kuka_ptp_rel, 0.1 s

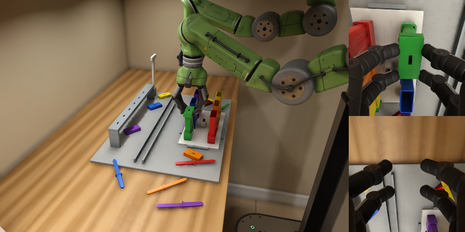R joints 14 -10 75 43 129 136 -65, 508 -303 140, 0 0 -100, -100 0 0, 32, tips 18 -24 147, 18 24 146, -18 24 147, -18 -24 147. L joints -20 -21 63 72 119 149 -40, 437 69 123, 1 0 -100, 100 1 1, 22, tips 18 23 146, 18 -15 145, -18 -16 145, -18 22 147. Torso joints 817. Base. Camera 297 865 549, 21 -85 -49, -97 -24 0

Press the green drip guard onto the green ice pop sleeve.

R: PTP_REL {A1 -0.01, A2 0.07, A3 -0.05, A4 -0.04, A5 0.01, A6 -0.02, A7 0.02}
R: GRIP(32.6)
L: PTP_REL {A1 0.04, A2 0.01, A3 -0.24, A4 0.13, A5 0.17, A6 -0.20, A7 0.12}
L: GRIP(8.8)
L: SET_thumb({thumb_x 0.0, thumb_y 7.1, thumb_z 2.0})
L: SET_index({index_x 0.0, index_y -10.1, index_z 4.1})
L: SET_middle({middle_x 0.0, middle_y -10.1, middle_z 4.1})
L: SET_ring({ring_x 0.0, ring_y 11.6, ring_z 4.0})
